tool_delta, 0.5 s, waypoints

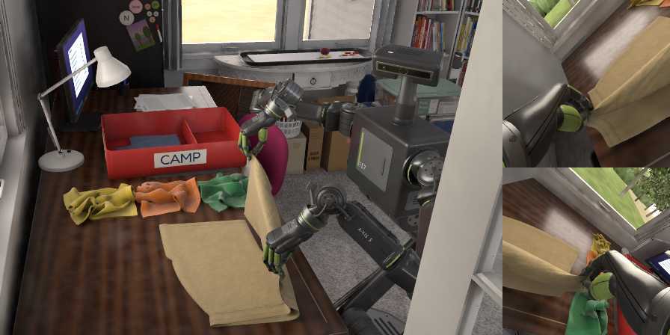R 37 699 1458, 0 100 0, -99 0 -16, 0, tips 16 47 121, 24 58 126, 4 55 125, -12 49 122, -28 51 110. L 107 800 1046, 0 100 1, 99 0 15, 0, tips 13 -49 121, 27 -53 125, 4 -58 127, -12 -49 122, -28 -51 109. Base. Camera 956, 2 45 89, 100 -5 0

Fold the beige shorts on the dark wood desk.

R497491501500500501500t503525486i496477490m501490495r500500500l500500500 L502505500500499501500t506476486i493517492m501514493r500499500l500500500 B507498504
